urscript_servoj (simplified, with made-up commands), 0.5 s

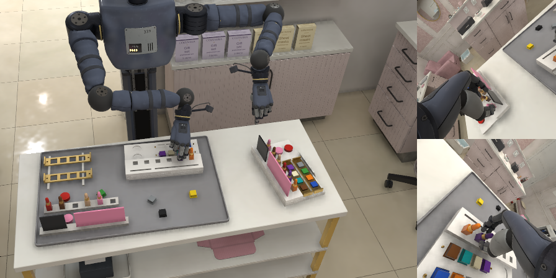R joints 73 -4 -98 88 -144 100 -83, 485 93 74, 2 -19 -98, 99 -12 4, 20, tips 15 29 124, 24 64 125, 6 65 125, -10 43 56, -22 42 51. L joints 89 92 -92 122 70 -54 31, 460 390 197, 1 0 -100, -100 10 -1, 21, tips 15 -22 124, 15 -72 125, 6 -44 74, -10 -40 66, -21 -39 60. Torso joints 757. Base. Camera 1764 -155 1468, -68 19 -71, 22 97 5
right: servoj([1.2674, -0.0756, -1.7075, 1.5365, -2.5155, 1.7504, -1.4504])
right: rq_move(201)
right: set_thumb([0.015, 0.029, 0.124])
right: set_index([0.024, 0.064, 0.125])
right: set_middle([0.006, 0.065, 0.125])
right: set_ring([-0.010, 0.043, 0.056])
right: set_little([-0.022, 0.042, 0.051])
left: servoj([1.5551, 1.6021, -1.6061, 2.1349, 1.2249, -0.9470, 0.5436])
left: rq_move(200)
left: set_thumb([0.015, -0.022, 0.124])
left: set_index([0.015, -0.072, 0.125])
left: set_middle([0.006, -0.044, 0.074])
left: set_ring([-0.010, -0.040, 0.066])
left: set_little([-0.021, -0.039, 0.060])
set_torso([0.757])
set_base([0.000, 0.000, 0.0000])

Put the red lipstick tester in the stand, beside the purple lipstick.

right: servoj([1.4101, 0.0075, -1.6359, 1.6770, -2.3845, 1.8151, -1.4646])
right: rq_move(172)
right: set_thumb([0.015, 0.024, 0.124])
right: set_index([0.023, 0.071, 0.126])
right: set_middle([0.006, 0.070, 0.125])
right: set_ring([-0.010, 0.041, 0.063])
right: set_little([-0.022, 0.041, 0.056])
left: servoj([1.5551, 1.6008, -1.6061, 2.1360, 1.2230, -0.9482, 0.5461])
left: rq_move(199)
left: set_index([0.015, -0.071, 0.125])
left: set_ring([-0.010, -0.040, 0.065])
set_base([0.000, 0.000, 0.0001])
